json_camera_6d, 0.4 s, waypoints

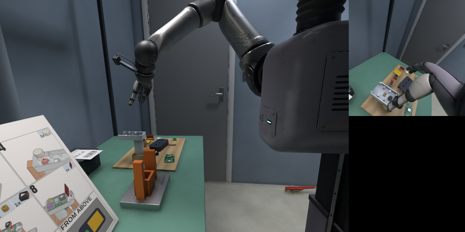R -143 -55 634, -38 89 27, 18 -21 96, 81, tips 13 -11 103, 20 89 104, 6 90 105, -9 34 56. Base. Camera 329, -4 -98 -21
{"arm": {"position": [-0.143, -0.055, 0.634], "rotation": [-0.909, -0.411, 0.074, 0.175, -0.214, 0.961], "gripper": 0.081, "thumb": [0.013, -0.011, 0.103], "index": [0.020, 0.089, 0.104], "middle": [0.006, 0.090, 0.105], "ring": [-0.009, 0.034, 0.056]}, "base": [0.000, 0.000, 0.000]}

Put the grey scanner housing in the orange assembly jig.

{"arm": {"position": [-0.136, -0.024, 0.639], "rotation": [-0.908, -0.412, 0.071, 0.171, -0.212, 0.962], "gripper": 0.077, "thumb": [0.013, -0.006, 0.104], "index": [0.020, 0.083, 0.105], "middle": [0.006, 0.085, 0.105], "ring": [-0.009, 0.034, 0.056]}, "base": [0.001, 0.001, 0.000]}
